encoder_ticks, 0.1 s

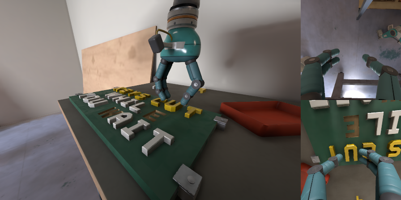R joints 112 31 -71 98 88 -93 27, 440 57 49, 2 1 -100, 44 90 2, 40, tips 0 -29 145, 12 28 147, -12 28 147. L joints 80 142 -76 98 -58 78 -139, 251 636 153, 0 0 -100, -43 -90 0, 56, tips 0 37 145, 12 -35 147, -12 -36 146. Torso joints 386. Base. Camera 183 31 131, 88 32 -34, 34 -94 0
3326,2402,1245,3160,3053,995,2353,40,0,-29,145,12,28,147,-12,28,147,2963,3668,1181,3166,1393,2937,466,56,0,37,145,12,-35,147,-12,-36,146,386,0,0,2048

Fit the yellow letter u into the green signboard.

3328,2402,1246,3160,3055,993,2353,29,0,-21,145,12,20,147,-12,20,147,2963,3668,1181,3166,1393,2937,466,56,0,37,145,12,-36,147,-12,-36,146,386,0,0,2048
